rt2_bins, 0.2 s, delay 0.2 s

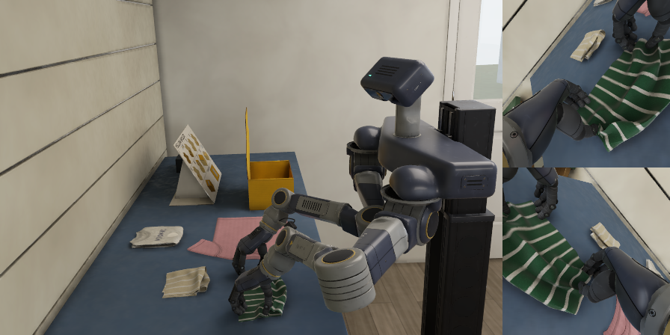R 444 -79 15, 3 1 -100, 94 33 3, 21, tips 16 33 122, 21 67 124, 4 71 124, -12 69 122, -27 71 109. L 442 108 17, 2 -1 -100, -94 35 -2, 45, tips 15 -13 124, 21 -72 126, 4 -72 125, -12 -73 122, -27 -74 109. Base. Camera 403 1216 728, 2 -96 -29, -100 -1 -4

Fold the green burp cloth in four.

0 129 129 128 128 128 128 222 128 129 128 128 127 128 128 127 128 128 127 128 128 127 128 130 127 128 128 127 128 189 128 120 127 128 132 127 128 131 127 128 129 128 128 129 128 128 128 128
